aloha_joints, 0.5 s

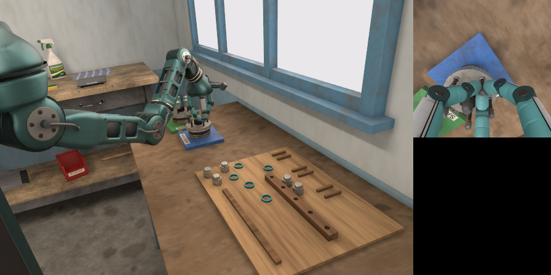R joints -46 58 75 -12 -95 -166, 507 407 102, 0 0 -100, -90 -44 0, 4, tips 0 -11 152, 10 5 152, -8 5 152. Torso joints 473. Base. Camera 286 -580 498, 20 88 -43, 96 -27 -10
[-0.801, 1.015, 1.317, -0.217, -1.656, -2.894, 0.03, 0.000, -0.011, 0.152, 0.010, 0.005, 0.152, -0.008, 0.005, 0.152, 0.473, 0.000, 0.000, 0.000]

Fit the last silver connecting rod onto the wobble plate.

[-0.803, 1.022, 1.311, -0.223, -1.662, -2.894, 0.08, 0.000, -0.014, 0.151, 0.013, 0.007, 0.151, -0.012, 0.007, 0.152, 0.473, 0.000, 0.000, 0.000]
